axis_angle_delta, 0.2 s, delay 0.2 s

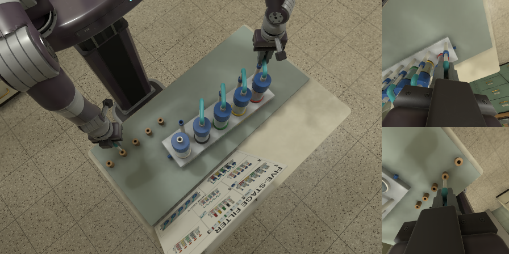R 329 -246 972, 1 0 -100, -61 -79 0, 13. L 478 315 1051, 4 -2 -100, 68 74 1, 13. Base. Camera 716 -197 1854, -27 19 -95, 67 74 -4

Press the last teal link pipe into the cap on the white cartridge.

right position: 2.9 5.0 4.5; rotation: -0.01 0.00 1.00 14.9; gripper: 0.0
left position: 0.0 0.1 0.2; rotation: 0.96 0.26 -0.12 0.3; gripper: 0.0
base: 0.0 0.0 0.0
